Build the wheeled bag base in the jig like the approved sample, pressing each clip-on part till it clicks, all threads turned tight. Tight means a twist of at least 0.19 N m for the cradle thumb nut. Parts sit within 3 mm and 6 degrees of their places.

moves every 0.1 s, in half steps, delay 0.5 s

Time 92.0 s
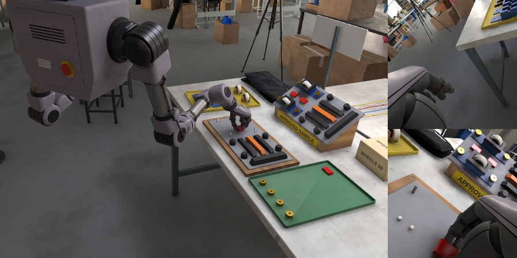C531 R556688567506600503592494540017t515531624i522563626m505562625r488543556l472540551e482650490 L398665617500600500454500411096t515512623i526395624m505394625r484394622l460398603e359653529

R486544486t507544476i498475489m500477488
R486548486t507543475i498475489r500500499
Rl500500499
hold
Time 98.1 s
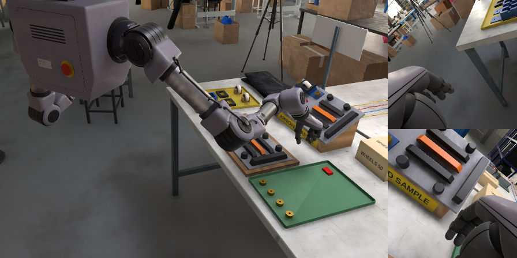C531 R613672514499600500594500535032t515524625i523570625m505570625r489540566l473538560e531623448 L398665617500600500454500411096t515512623i526395624m505394625r484394622l460398603e359653529

R509530495
hold
R498506502
hold
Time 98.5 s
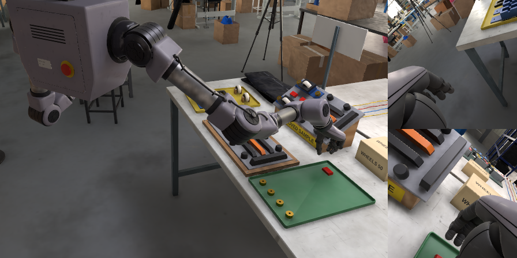C531 R629676500500600501594500534032t515524625i523570625m505570625r489540566l473538560e536619449 L398665617500600500454500411096t515512623i526395624m505394625r484394622l460398603e359653529

hold
R500520500
R502538498500502500500
R500546500
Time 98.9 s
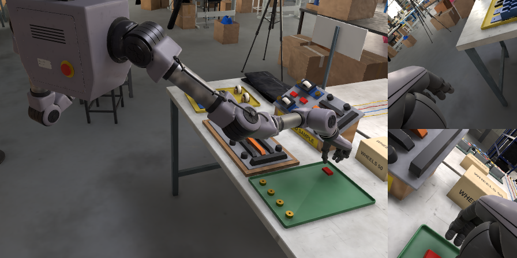C531 R632681497500600501594500534032t515524625i523570625m505570625r489540566l473538560e536620455 L398665617500600500454500411096t515512623i526395624m505394625r484394622l460398603e359653529

R500540502t500503500i500498500m500498500
R500528500t500506500i500495500m500495500
R500520500
Rt500506500i500495500m500495500
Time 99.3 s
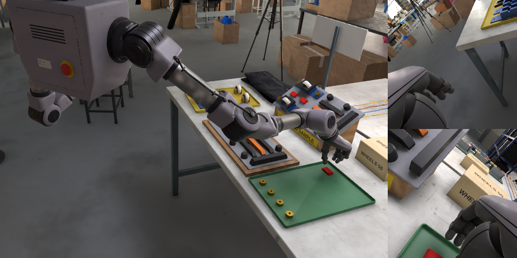C531 R633683497500600500594500534032t515524625i523570625m505570625r489540566l473538560e536620456 L398665617500600500454500411096t515512623i526395624m505394625r484394622l460398603e359653529

Rt500505500i500495500m500495500
Rt500505500i500495500m500495500
Rt501504499i500498500m500499500
Rt501512496i500495498m500496498r500500498l500500498
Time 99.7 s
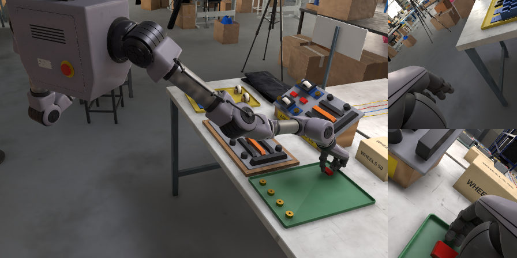C531 R632692497500600501594500533027t515526625i522568625m505568625r489540566l473538560e535623463 L398665617500600500454500411096t515512623i526395624m505394625r484394622l460398603e359653529

Rt502520493i499492497m500493496r500500497
Rt502521493i499490497m500491496l500500497
R500488500i499489497m500490496r500500497
R497470504r500500497l500500498
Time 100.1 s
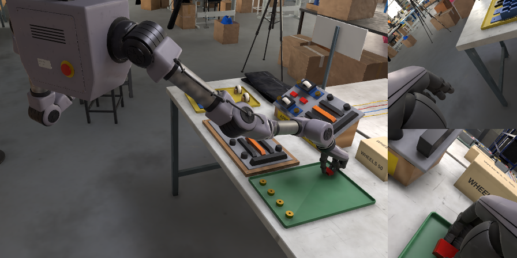C531 R633693497500600500594500533019t515529625i522564626m505563626r489540566l473538560e535623463 L398665617500600500454500411096t515512623i526395624m505394625r484394622l460398603e359653529

R486450516l500500498
R469438534r500500497l500500498
R448446553
R434458570500498502500r500501497l500501498
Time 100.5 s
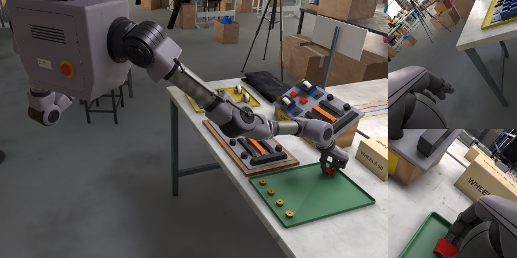C531 R632693497500600500594500533017t515532624i522564625m505564625r489540564l473538558e535623463 L398665617500600500454500411096t515512623i526395624m505394625r484394622l460398603e359653529

R427472577
R426482581
R424486582r500501498l500501498
R422488584
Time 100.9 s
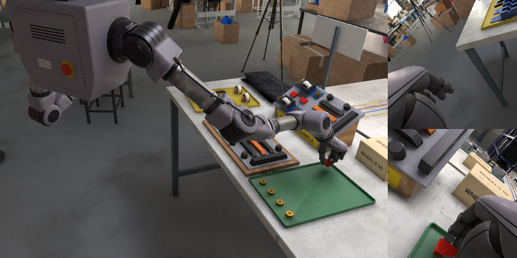C531 R629683500501600500594499533017t515531624i522563626m505563625r489540561l473538555e534622454 L398665617500600500454500411096t515512623i526395624m505394625r484394622l460398603e359653529

R424492580
R424494582r500501499l500501499
R424494582
R426496581
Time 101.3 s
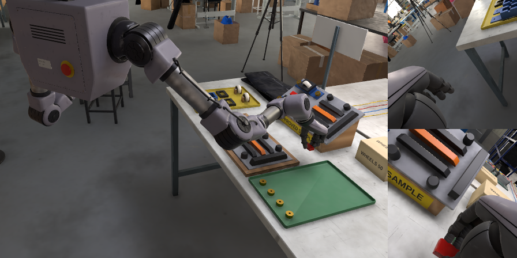C531 R614676516500600500594500534017t515531624i522563626m505563625r488541558l473539553e530627452 L398665617500600500454500411096t515512623i526395624m505394625r484394622l460398603e359653529

R424498582500498500500
R424498582
R424500580
R427500579
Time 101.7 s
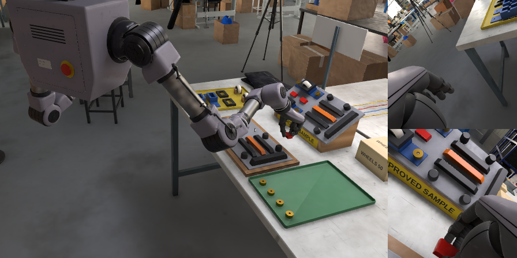C531 R597674534500600500594500534017t515531624i522563626m505563625r488542556l472540552e521636463 L398665617500600500454500411096t515512623i526395624m505394625r484394622l460398603e359653529

R424502582
R422506584
R424512580500498502500
R427518577
